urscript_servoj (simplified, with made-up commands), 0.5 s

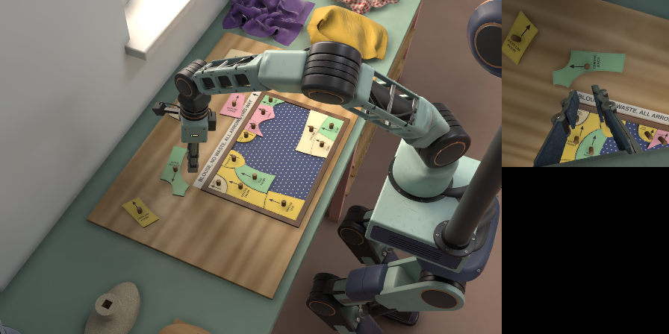R joints -44 43 -44 96 39 51 -44, 561 138 73, 8 4 -100, 50 -87 0, 28. Torso joints 268. Base. Camera 62 887 1220, 25 -55 -80, -91 -42 0
servoj([-0.7766, 0.7586, -0.7601, 1.6693, 0.6882, 0.8963, -0.7731])
rq_move(203)
set_torso([0.268])
set_base([0.000, 0.000, 0.0000])

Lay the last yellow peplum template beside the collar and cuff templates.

servoj([-0.7959, 1.0612, -0.7663, 1.0758, 0.6963, 1.2243, -0.2780])
set_base([0.000, 0.000, 0.0001])
